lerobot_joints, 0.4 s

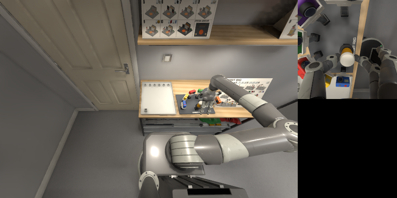R joints 90 79 78 107 126 -93 42, 466 -321 126, -5 0 -100, -100 -1 5, 35, tips 0 -31 175, 30 95 176, 0 28 178, -30 95 177. Torso joints 884. Base. Camera 10 156 900, 55 -1 -84, -1 -100 0
{"j1.pos": 89.9, "j2.pos": 79.1, "j3.pos": 78.2, "j4.pos": 107.1, "j5.pos": 125.7, "j6.pos": -93.5, "j7.pos": 42.5, "grip.pos": 23, "thumb_x.pos": 0.0, "thumb_y.pos": -30.7, "thumb_z.pos": 175.3, "index_x.pos": 30.3, "index_y.pos": 95.0, "index_z.pos": 176.5, "middle_x.pos": 0.0, "middle_y.pos": 27.7, "middle_z.pos": 177.8, "ring_x.pos": -30.3, "ring_y.pos": 94.8, "ring_z.pos": 176.5, "t1.pos": 884.0, "forward.pos": 0.0, "left.pos": 0.0, "turn_left.pos": 0.0}

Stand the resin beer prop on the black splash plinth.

{"j1.pos": 89.4, "j2.pos": 79.4, "j3.pos": 77.5, "j4.pos": 106.7, "j5.pos": 125.3, "j6.pos": -93.3, "j7.pos": 42.1, "grip.pos": 13, "thumb_x.pos": 0.0, "thumb_y.pos": -16.9, "thumb_z.pos": 171.3, "index_x.pos": 30.3, "index_y.pos": 94.6, "index_z.pos": 176.6, "middle_x.pos": 0.0, "middle_y.pos": 6.6, "middle_z.pos": 170.9, "ring_x.pos": -30.3, "ring_y.pos": 94.5, "ring_z.pos": 176.7, "t1.pos": 884.0, "forward.pos": 0.0, "left.pos": 0.0, "turn_left.pos": 0.0}
